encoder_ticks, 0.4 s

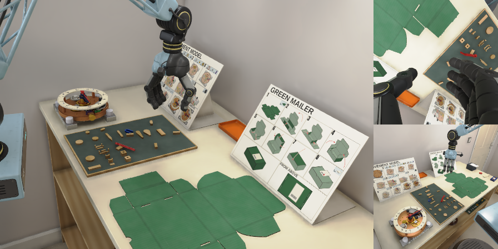R joints 20 23 40 109 -17 55 -113, 635 126 239, -2 1 -100, -77 64 2, 66, tips 0 -53 176, 30 37 178, 0 37 178, -30 37 178. Torso joints 524. Base. Camera 290 -1028 804, 29 83 -47, 95 -31 5
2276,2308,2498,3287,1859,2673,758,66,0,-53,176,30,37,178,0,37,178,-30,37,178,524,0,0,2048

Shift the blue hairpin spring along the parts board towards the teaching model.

2257,2321,2541,3301,1837,2670,667,43,0,-35,176,30,30,178,0,30,178,-30,30,178,524,0,0,2048
